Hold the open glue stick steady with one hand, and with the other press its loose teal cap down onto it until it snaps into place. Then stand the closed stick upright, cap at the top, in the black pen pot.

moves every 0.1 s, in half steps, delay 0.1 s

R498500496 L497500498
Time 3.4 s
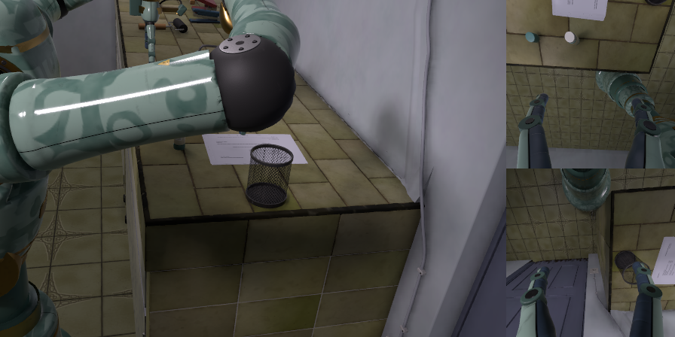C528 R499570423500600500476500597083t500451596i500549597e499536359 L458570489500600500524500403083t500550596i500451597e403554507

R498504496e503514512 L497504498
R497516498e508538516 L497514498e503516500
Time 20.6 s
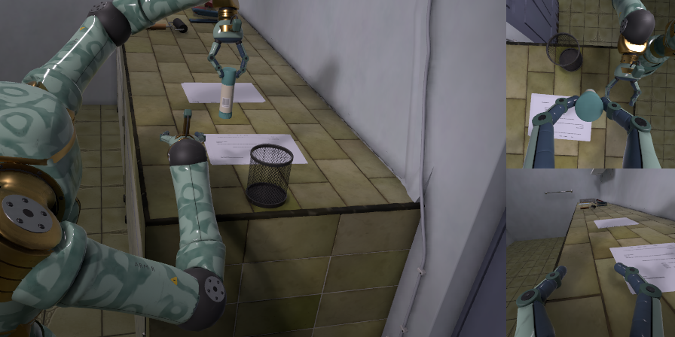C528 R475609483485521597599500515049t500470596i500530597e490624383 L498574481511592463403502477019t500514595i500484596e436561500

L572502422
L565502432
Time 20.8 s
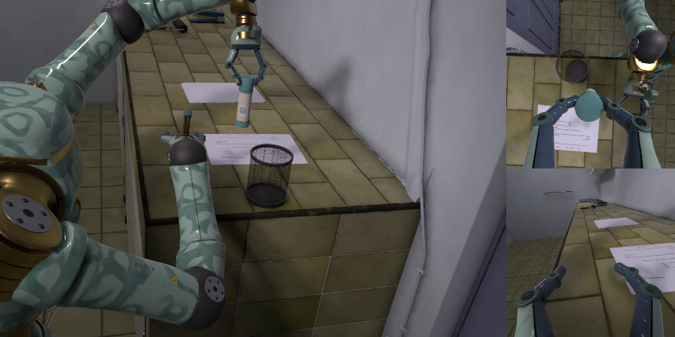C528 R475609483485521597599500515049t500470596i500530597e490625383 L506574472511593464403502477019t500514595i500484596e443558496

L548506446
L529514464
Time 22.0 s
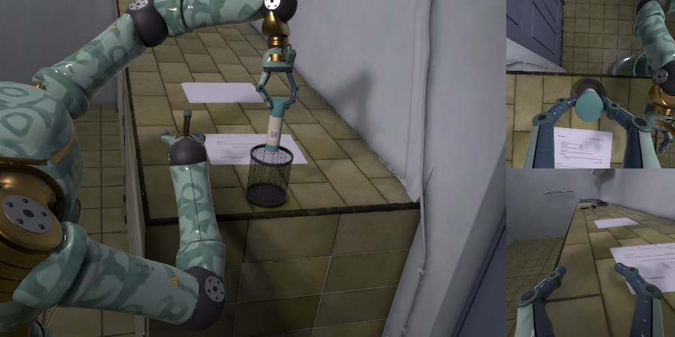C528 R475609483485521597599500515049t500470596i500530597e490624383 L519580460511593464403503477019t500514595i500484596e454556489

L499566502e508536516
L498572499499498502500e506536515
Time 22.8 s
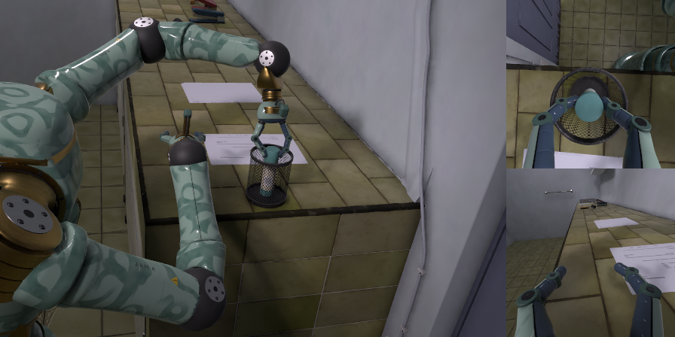C528 R475609483485521597599500515049t500470596i500530597e490625383 L519604461511593464403502476019t500514595i500484596e454566494

hold
hold
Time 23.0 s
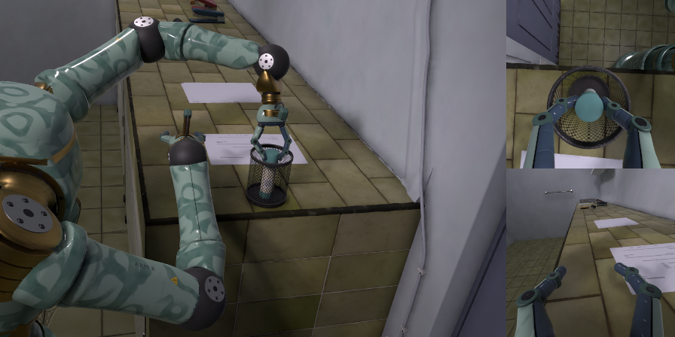C528 R475609483485521597599500515049t500470596i500530597e490624383 L519605461511593464403502476019t500514595i500484596e454565494

L498500496t500486494i500524489
Lt500500499i500501500
L497500498t500502500i500498500
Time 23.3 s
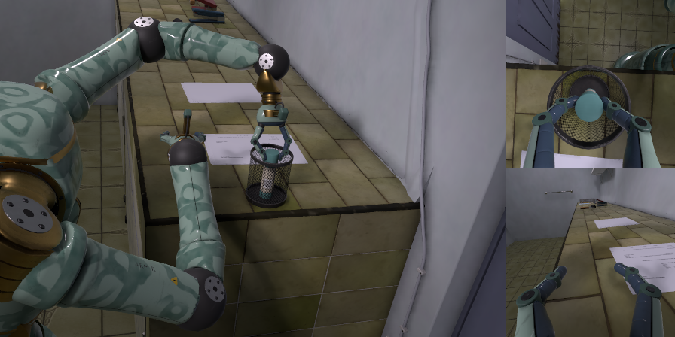C528 R475609483485521597599500515049t500470596i500530597e490624383 L520605461511593464403502476019t500514595i500484596e454565494

Lt500502500i500497500
hold
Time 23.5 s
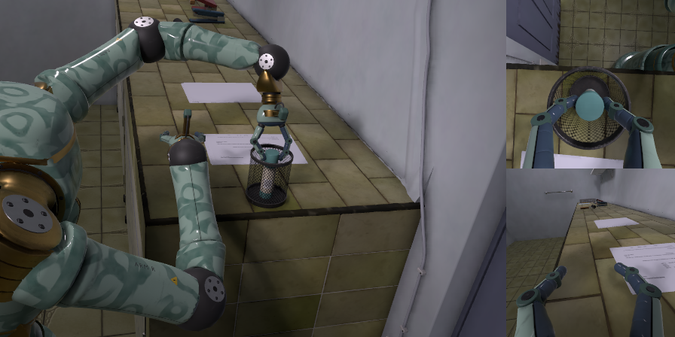C528 R475609483485521597599500515049t500470596i500530597e490624383 L520605461511593464403502476023t500516595i500482596e454565494

Lt500501500
L495490496
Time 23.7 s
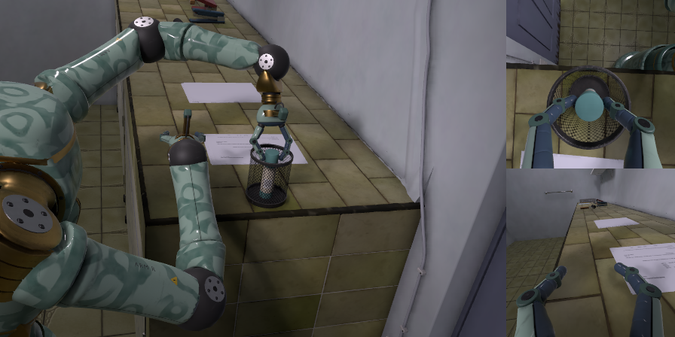C528 R475609483485521597599500515049t500470596i500530597e490624383 L519605461511593464403502476025t500517595i500481596e454565494

L494472495t500502500i500499500
L488454496t500512501i500489500
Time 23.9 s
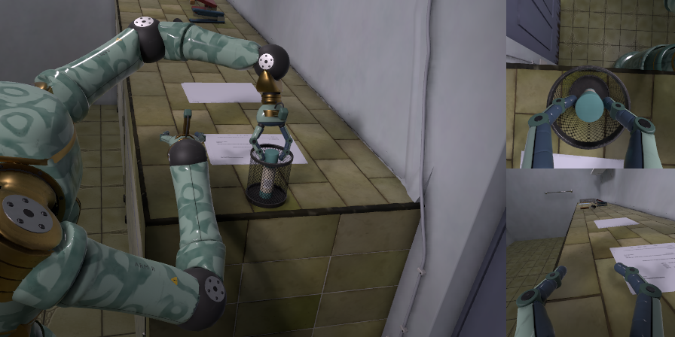C528 R475609483485521597599500515049t500470596i500530597e490624383 L519604461511593464403502476026t500518595i500481596e454565494

L478440493t500512501
L466436491
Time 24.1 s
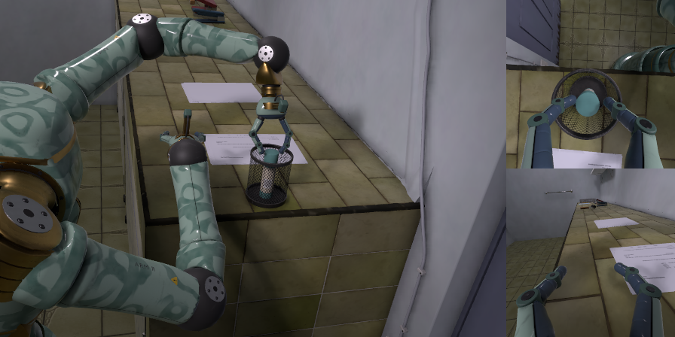C528 R475609483485521597599500515049t500470596i500530597e490624383 L518600461511593464403502477032t500521596i500479596e453563494

L458438489i500496500
L455446489
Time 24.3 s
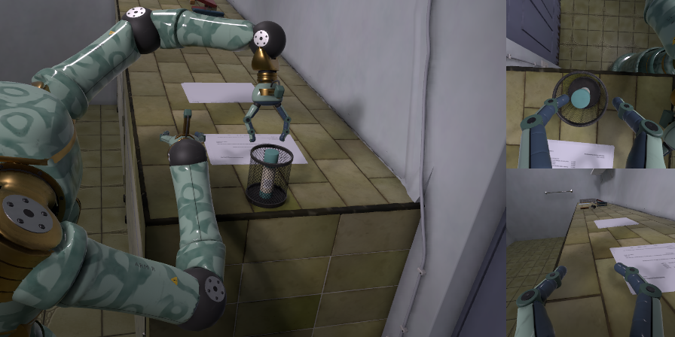C528 R475609483485521597599500515049t500470596i500530597e490624383 L515593460511593464403502476047t500529596i500472596e450561494

L459458490t500501500
L472472490
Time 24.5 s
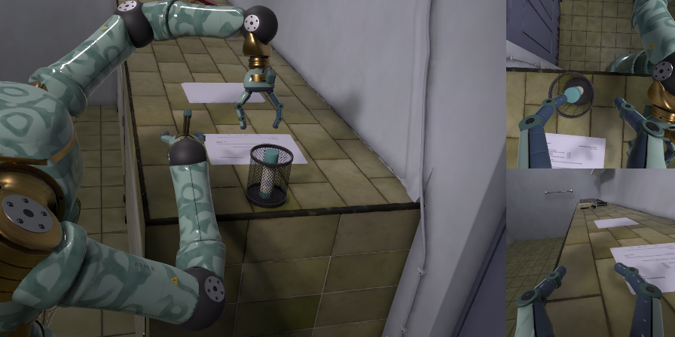C528 R475609483485521597599500515049t500470596i500530597e490624383 L511587459511593464403502476049t500530596i500470596e447558495

L485488493
hold
